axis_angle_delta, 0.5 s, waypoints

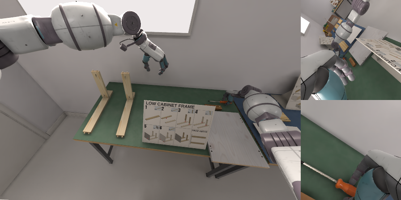R 821 -656 821, 0 1 -100, 100 -9 0, 18, tips 22 31 153, 23 84 155, 9 54 93. L 686 0 1212, 29 -1 -96, 19 98 5, 50, tips 22 -23 153, 34 -93 154, 9 -94 154. Base. Head 2 46. Camera 125 3 1538, 70 3 -72, 4 -100 0

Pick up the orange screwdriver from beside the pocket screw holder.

right position: 0.0 0.0 0.1; gripper: 1.0; thumb: -0.1 0.5 0.0; index: 0.1 -0.8 0.0; middle: 0.0 0.0 0.1
left position: 0.0 0.0 0.0; gripper: 5.0; thumb: 0.0 0.0 0.0; index: 0.0 0.0 0.0; middle: 0.0 0.0 0.0
base: 0.0 0.0 0.0
